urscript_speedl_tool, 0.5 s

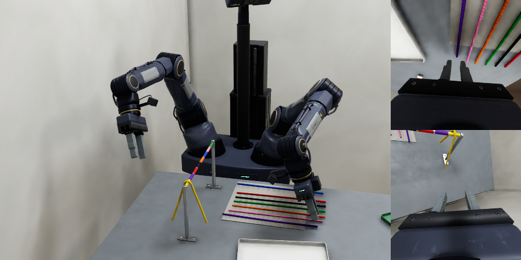R -197 668 1429, 19 82 -54, -34 -46 -82, 45. L 334 845 1346, 33 93 -15, 27 6 96, 21. Camera 896, -1 38 92, 100 3 0

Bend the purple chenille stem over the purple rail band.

speedl(in_tool([0.000, 0.002, 0.001, 0.00, 0.00, 0.00]), a=5) # right
rq_move(151) # right
speedl(in_tool([0.022, 0.002, 0.055, 0.00, 0.00, 0.00]), a=5) # left
rq_move(255) # left
